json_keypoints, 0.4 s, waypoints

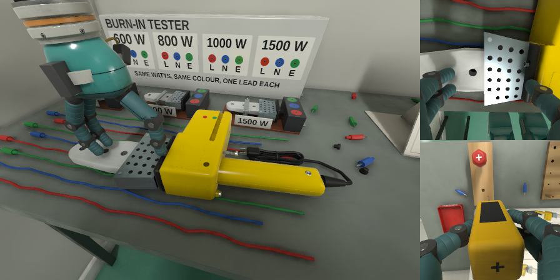R 413 -679 296, 1 5 -100, -1 100 5, 35, tips 0 -24 143, 12 28 146, -12 28 147. L 348 193 71, 1 -8 -100, 5 -100 8, 90, tips 0 55 146, 12 -53 147, -12 -53 147. Base. Head 14 40. Camera 189 20 244, 75 18 -64, 23 -97 0
{"right": {"points": [411.7, -684.3, 416.1, 412.8, -706.3, 295.0, 412.5, -651.6, 297.5], "thumb": [0.0, -23.7, 143.2], "index": [11.5, 28.2, 146.3], "middle": [-11.5, 28.1, 146.8]}, "left": {"points": [346.7, 202.0, 191.1, 350.9, 137.9, 75.7, 345.6, 247.6, 67.1], "thumb": [0.0, 54.7, 145.7], "index": [11.5, -52.7, 147.1], "middle": [-11.5, -52.7, 146.8]}, "base": [0.0, 0.0, 0.000], "head": [0.237, 0.697]}

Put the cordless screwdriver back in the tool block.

{"right": {"points": [415.0, -701.7, 382.7, 416.1, -716.7, 262.0, 416.3, -676.8, 263.6], "thumb": [0.0, 14.8, 122.1], "index": [11.5, -7.3, 132.1], "middle": [-11.5, -8.3, 132.1]}, "left": {"points": [346.1, 196.9, 174.6, 347.6, 149.1, 54.7, 342.7, 243.9, 54.4], "thumb": [0.0, 48.5, 147.3], "index": [11.5, -53.1, 147.1], "middle": [-11.5, -53.1, 146.8]}, "base": [-0.1, 0.0, 0.000]}
